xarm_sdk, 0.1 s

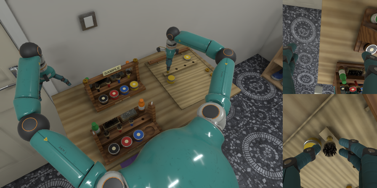R 553 -423 93, 0 -1 -100, 71 -70 1, 36, tips 0 -27 146, 12 26 147, -12 26 147. L 645 238 225, 0 0 -100, 0 -100 0, 126, tips 0 75 145, 12 -74 147, -12 -74 147. Base. Camera -68 218 924, 51 -35 -79, -58 -82 -1
right.set_servo_cartesian([552.9, -422.7, 92.5, 179.7, 0.3, 45.4])
right.set_gripper_position(243)
right.move_thumb(0.0, -27.3, 145.7)
right.move_index(11.5, 25.9, 147.1)
right.move_middle(-11.5, 25.8, 146.7)
left.set_servo_cartesian([645.3, 238.2, 224.5, 179.8, 0.2, 0.0])
left.set_gripper_position(850)
left.move_thumb(0.0, 75.1, 145.4)
left.move_index(11.5, -74.1, 146.5)
left.move_middle(-11.5, -74.1, 146.5)
base.move(0.0, 0.0, 0.0)

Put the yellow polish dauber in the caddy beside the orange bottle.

right.set_servo_cartesian([552.9, -422.7, 87.9, 179.6, 0.2, 45.4])
right.set_gripper_position(244)
right.move_thumb(0.0, -27.4, 145.7)
right.move_index(11.5, 26.8, 147.1)
right.move_middle(-11.5, 26.3, 146.7)
left.set_servo_cartesian([645.3, 238.3, 224.6, 179.8, 0.2, 0.0])
